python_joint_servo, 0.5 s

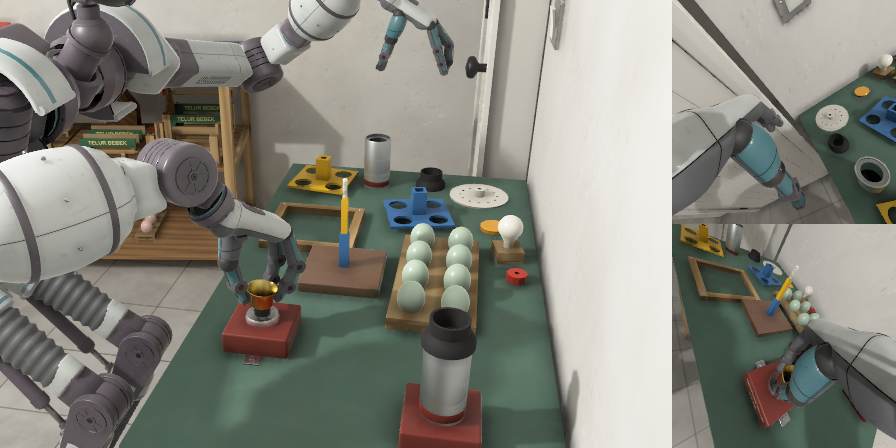R joints 106 86 -69 139 -99 56 -165, 537 -269 82, 0 0 -100, 76 64 0, 22, tips 21 34 153, 29 72 154, 6 81 155. L joints 84 65 -14 110 67 -98 24, 699 470 249, 0 0 -100, -100 0 0, 119, tips 22 14 152, 30 -130 154, 6 -130 154. Torso joints 292. Camera 812 -1173 660, -15 88 -45, 98 18 1
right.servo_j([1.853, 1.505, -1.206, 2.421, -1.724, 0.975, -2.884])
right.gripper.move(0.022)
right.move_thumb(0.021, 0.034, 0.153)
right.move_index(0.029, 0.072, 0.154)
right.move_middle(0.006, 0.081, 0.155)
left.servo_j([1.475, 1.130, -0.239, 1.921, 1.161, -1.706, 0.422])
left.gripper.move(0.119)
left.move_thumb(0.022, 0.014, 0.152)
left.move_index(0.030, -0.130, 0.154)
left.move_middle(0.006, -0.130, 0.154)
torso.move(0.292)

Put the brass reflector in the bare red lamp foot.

right.servo_j([1.827, 1.505, -1.220, 2.421, -1.758, 0.949, -2.880])
right.gripper.move(0.007)
right.move_thumb(0.021, 0.041, 0.151)
right.move_index(0.029, 0.070, 0.153)
right.move_middle(0.006, 0.075, 0.153)
